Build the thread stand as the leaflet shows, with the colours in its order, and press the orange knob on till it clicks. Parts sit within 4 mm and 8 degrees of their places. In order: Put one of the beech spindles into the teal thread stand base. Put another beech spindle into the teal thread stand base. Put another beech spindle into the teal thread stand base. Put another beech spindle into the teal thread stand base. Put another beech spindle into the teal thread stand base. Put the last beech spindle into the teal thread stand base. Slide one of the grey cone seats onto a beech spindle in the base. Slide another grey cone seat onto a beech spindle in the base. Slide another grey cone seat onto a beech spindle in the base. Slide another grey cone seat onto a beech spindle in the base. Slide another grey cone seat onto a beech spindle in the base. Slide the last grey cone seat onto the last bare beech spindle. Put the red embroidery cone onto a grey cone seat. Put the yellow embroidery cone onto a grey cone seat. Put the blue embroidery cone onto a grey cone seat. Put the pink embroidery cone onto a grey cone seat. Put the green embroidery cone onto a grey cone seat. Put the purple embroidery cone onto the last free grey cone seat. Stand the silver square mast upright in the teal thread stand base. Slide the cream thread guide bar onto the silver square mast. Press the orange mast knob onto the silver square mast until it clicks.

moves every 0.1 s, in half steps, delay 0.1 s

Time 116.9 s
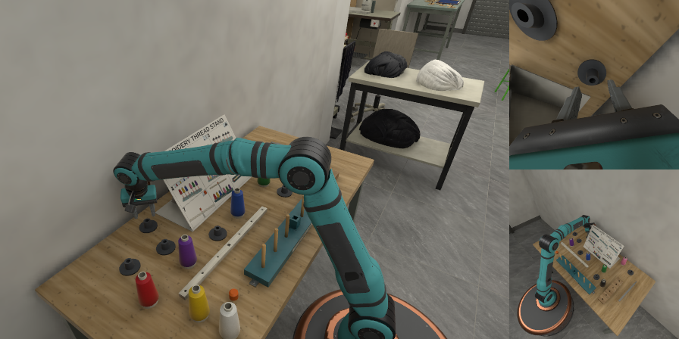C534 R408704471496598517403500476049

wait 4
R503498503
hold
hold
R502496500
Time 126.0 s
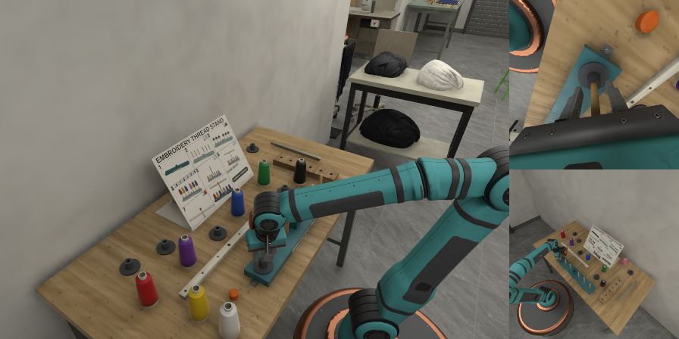C534 R515701423496598518403500476042

R500404500
R488416497
R470432495
R434454490
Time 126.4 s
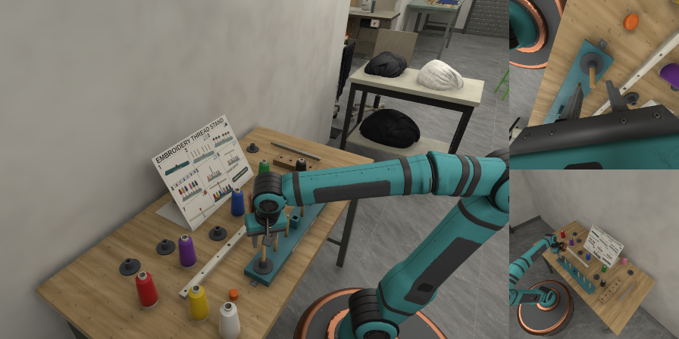C534 R514685423496598518403500476042

R403474485498500500500
R377492480498498500500
R366506477496496499503
R363512479494492499500
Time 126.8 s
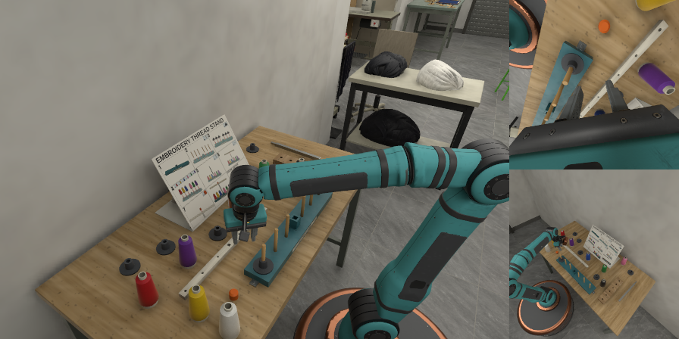C534 R497681420496598517403500476042

R363518480492490500503
R364520483492488500500
R365522487492488500500
R364524493492488498500
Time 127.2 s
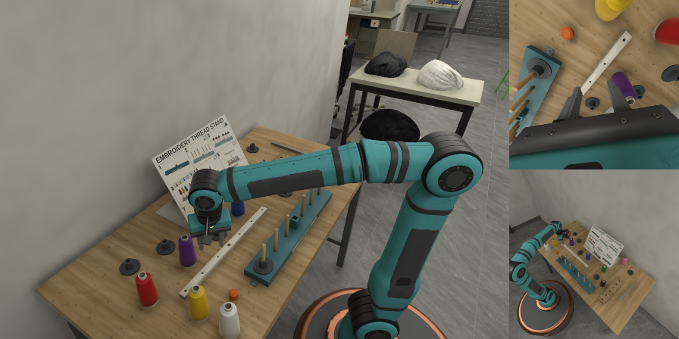C534 R473684417496599513405500470046

R364526498492488498500
R365528505492488499500
R367528509492488499500
R368530516492488499500
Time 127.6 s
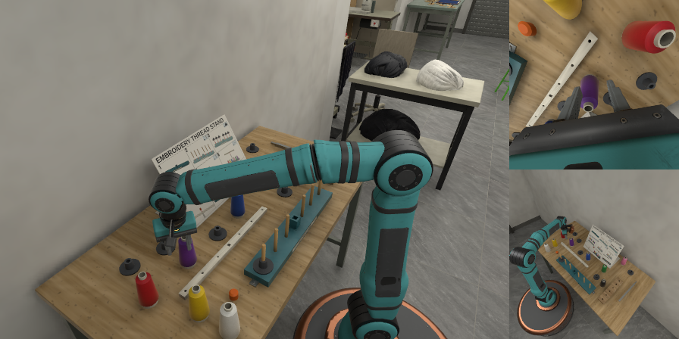C534 R449689417497600508407501463046

R369530520492488499500
R368534524492490499500
R372534526494490499500
R383536525495490497500
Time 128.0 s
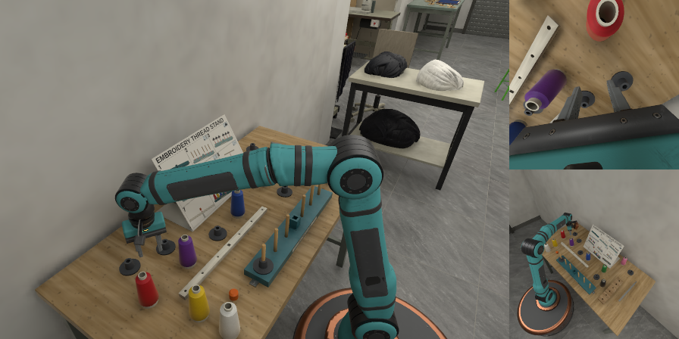C534 R429694419499600504409500457046

R399536520496492498500
R425536516496494500500
R449534512
R474524507
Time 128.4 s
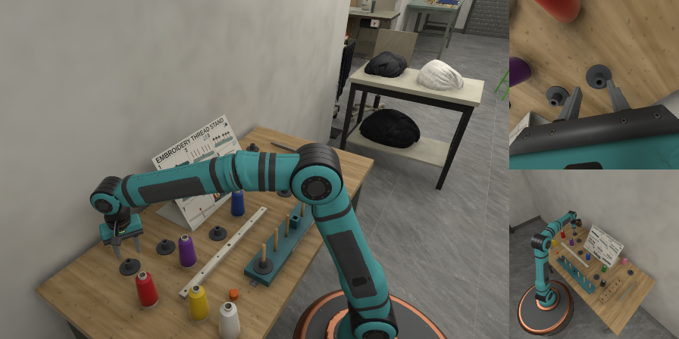C534 R409702423500600500412500453046

R489514503
R499506502
hold
hold
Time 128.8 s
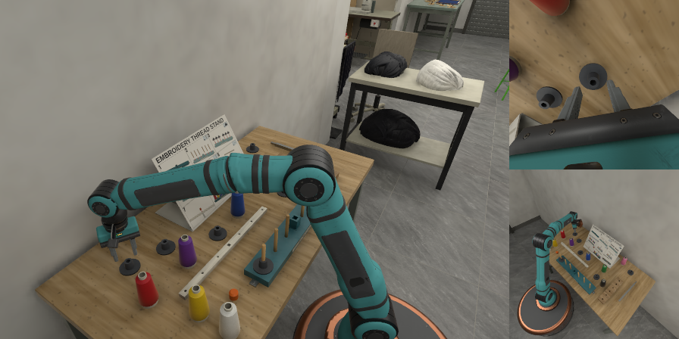C534 R407705424500600500412500452046

hold
R504508500
R504520500501498498500
R504536500
R502542501
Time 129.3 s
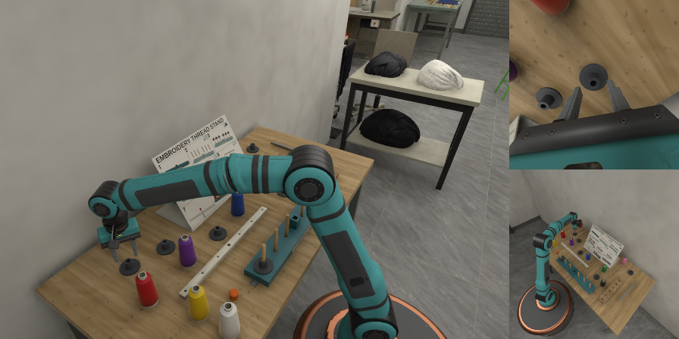C534 R407706424500600500412500452046

R504538502
R504526502
hold
R502502501
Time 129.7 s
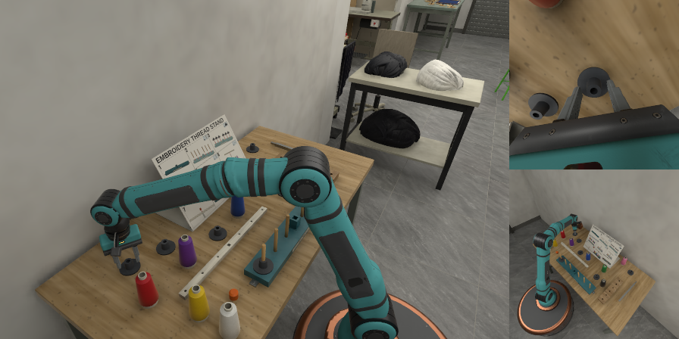C534 R407714424501600500412501452046

hold
R503498499500500500460
R503496499500500500460
R503496499500500500464
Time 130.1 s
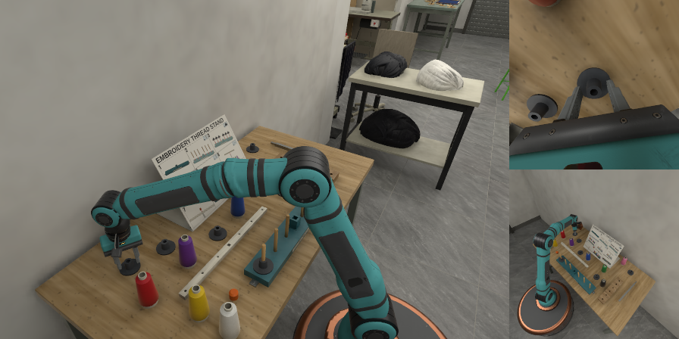C534 R407714424500600500412501452036

R502496501
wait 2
R504484502
R509468505
R529450518
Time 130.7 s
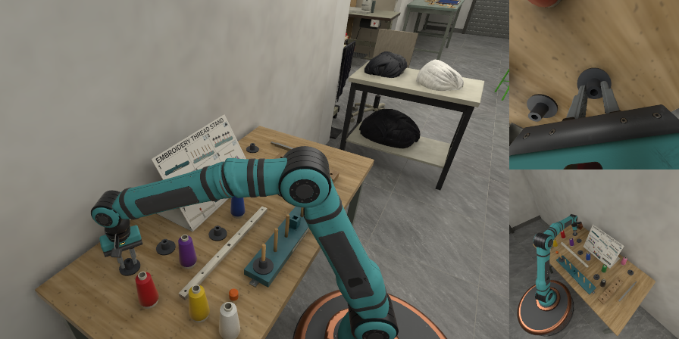C534 R407714424501600500412501452026

R551442535
R579440555
R599444566
R609448571
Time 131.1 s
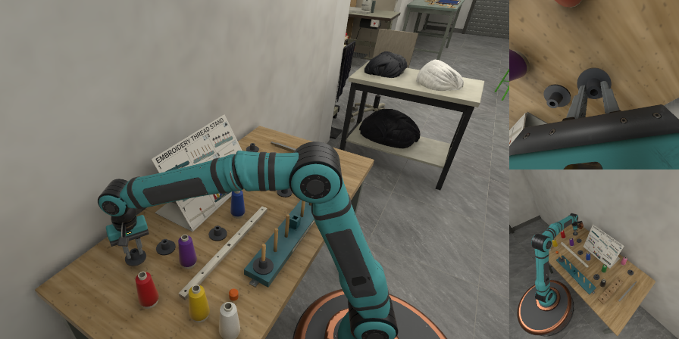C534 R414705429500600500412500452026

R614452571
R618454564
R622456556
R629458543
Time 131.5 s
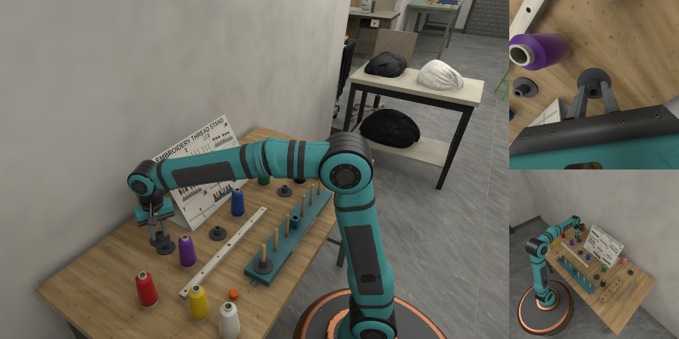C534 R430698439500600500412500452026

R633460532
R635462519
R636464510
R638466502
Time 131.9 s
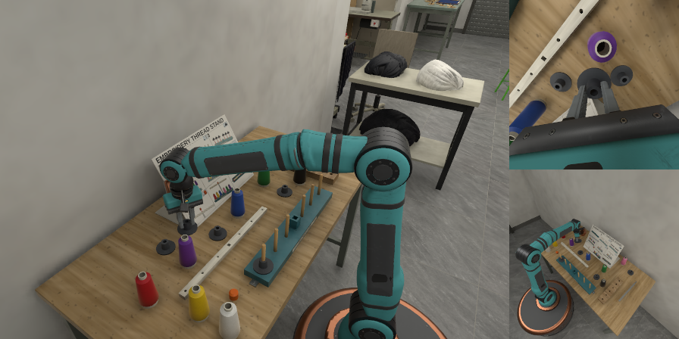C534 R455691447500600500412500452026

R639466496
R638468489
R637470484
R637472479
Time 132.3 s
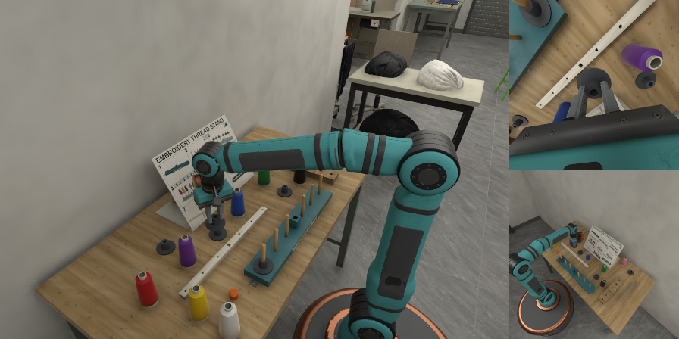C534 R475686447500600500412500452026

R636472476
R638472477
R633474477
R623480479
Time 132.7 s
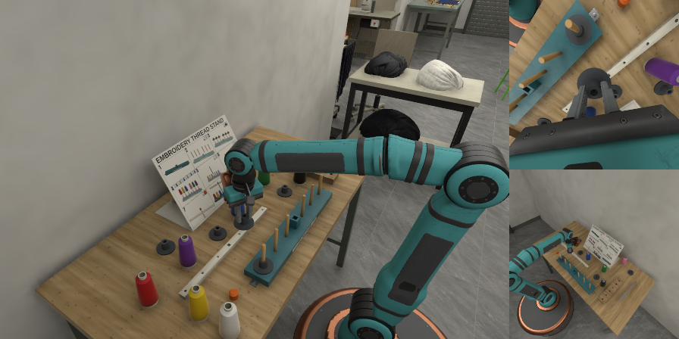C534 R502681443500600500412500452026

R608486482
R583500486
R558510491
R532516495
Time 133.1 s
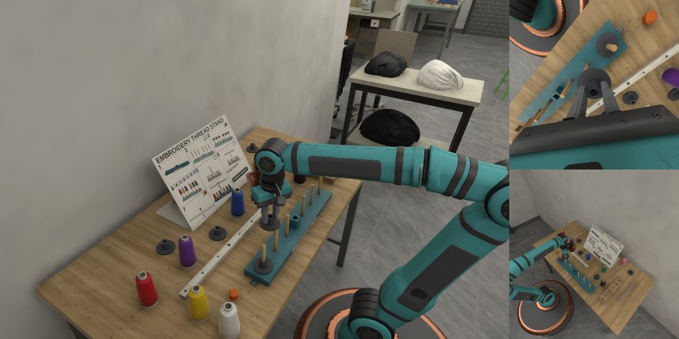C534 R521678440500600500412500452026

R514512499
hold
hold
R501500498
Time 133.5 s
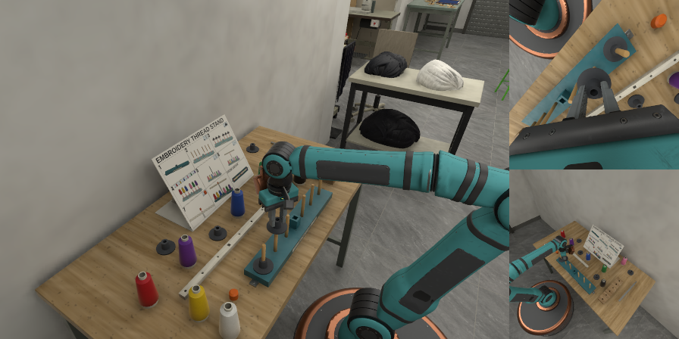C534 R525681440501600500412501452026

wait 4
R502500501
R500502500
R500504500
R500506500
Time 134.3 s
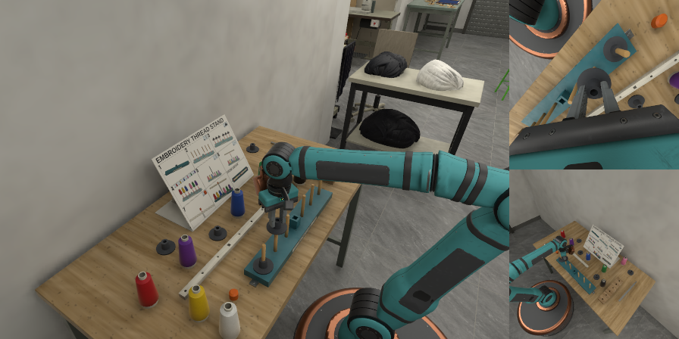C534 R525681440501600500412501452026

R503508499
R503510499
R503510499
R501510498
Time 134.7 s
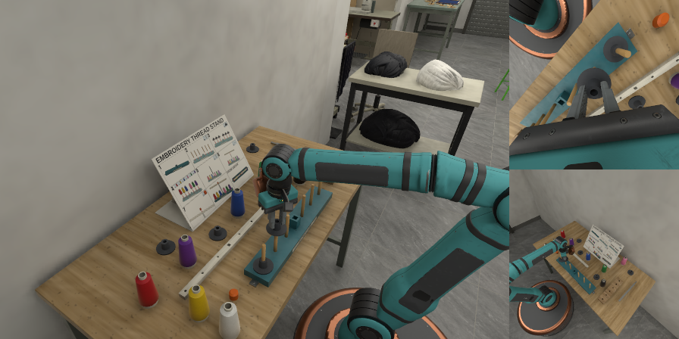C534 R525683440501600500412501452026

hold
hold
R502500501
hold
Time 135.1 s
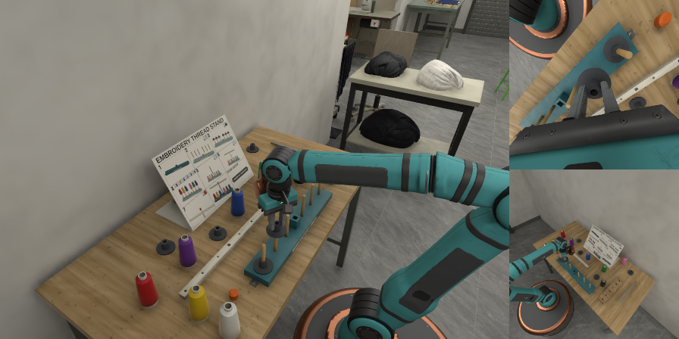C534 R525685439501600500412501452026

hold
hold
hold
R501514498
R501536498
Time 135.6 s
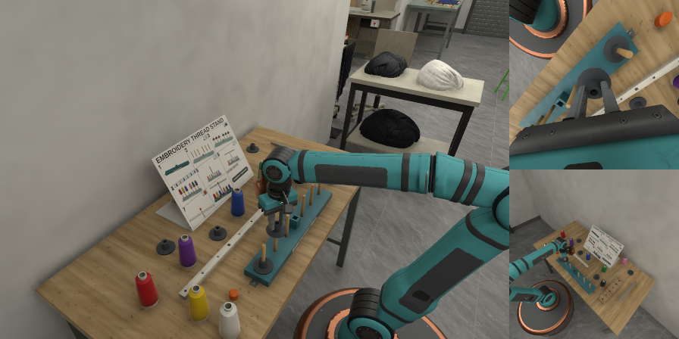C534 R525685440501600500412501452026

R502566496
R504584497
R504590497
R503582499
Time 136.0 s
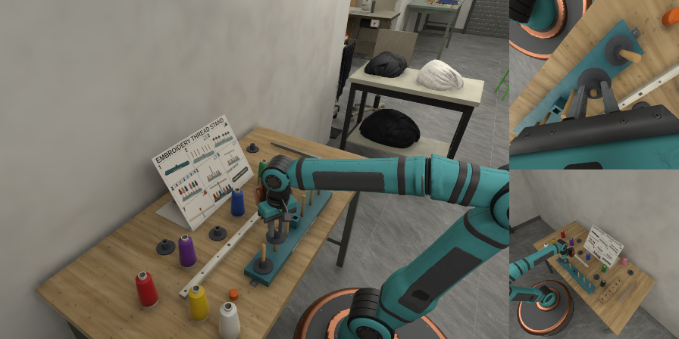C534 R525694439501600500412501452026

R501562498
R501540498502500501516
R501520498
R503506499
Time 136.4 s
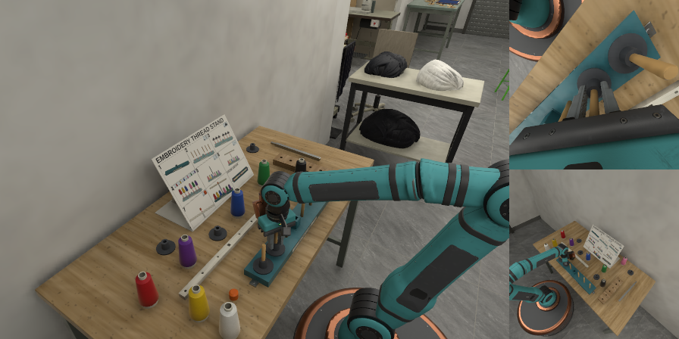C534 R525707439501600500412501452029

hold
hold
hold
hold
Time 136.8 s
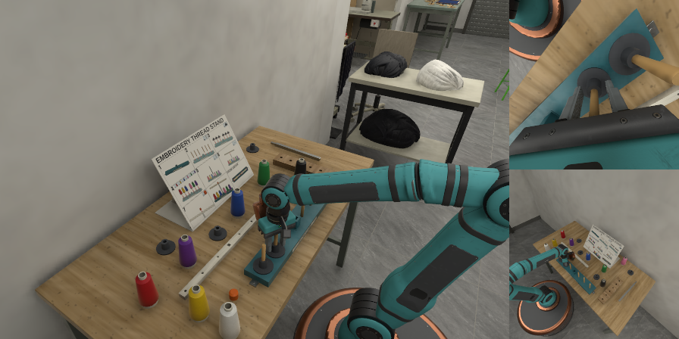C534 R525708439500600501412501452042

hold
R501482498
R501464498
R501438498
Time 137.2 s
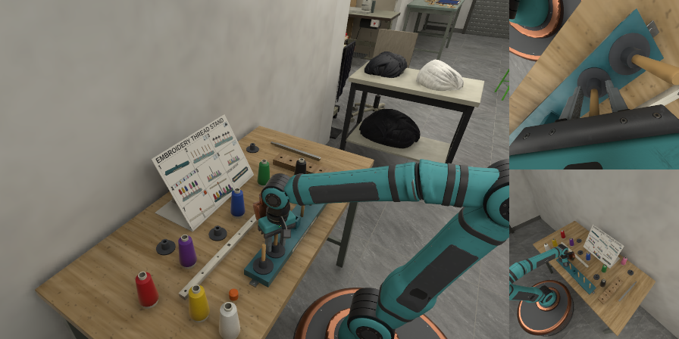C534 R525708439500600501412501452042

R503420499
R502410501
R500408500
R492422502
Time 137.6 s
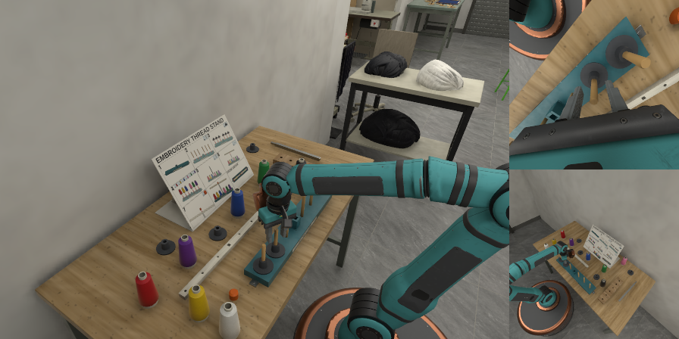C534 R525695439500600501412501452042

R477442505
R444468510
R412486518
R385502523
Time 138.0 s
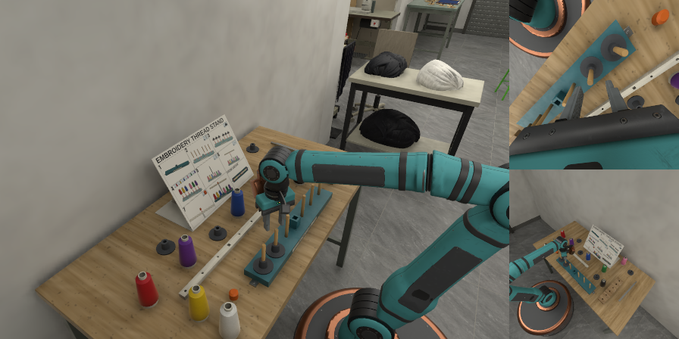C534 R522684440500600501412501452042

R372514526497500501503
R367522525
R366524524499500502503
R368524521
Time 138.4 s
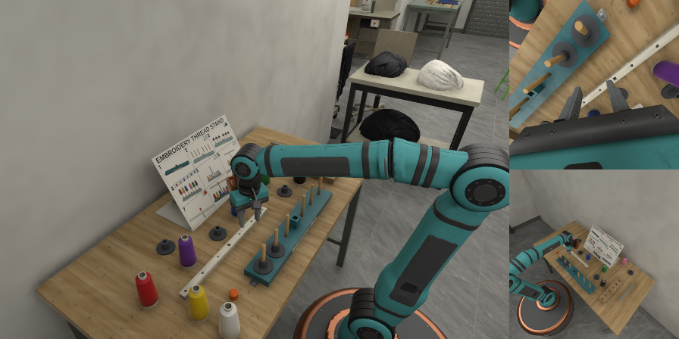C534 R500686444501600500412501452045

R366524515
R366526511
R365526508
R365526501
